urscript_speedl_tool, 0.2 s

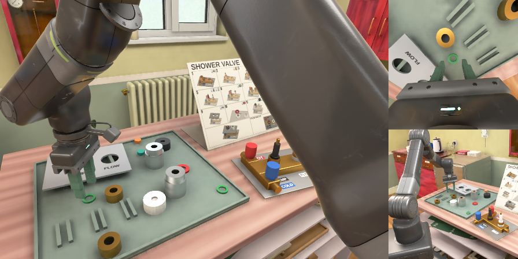R -242 368 429, 0 100 0, -7 0 -100, 42. Base. Camera 418, 1 45 89, 100 -3 0

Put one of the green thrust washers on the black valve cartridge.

speedl(in_tool([0.004, 0.001, 0.078, 0.00, 0.00, 0.00]), a=5)
rq_move(157)
set_base([0.000, 0.000, 0.00])
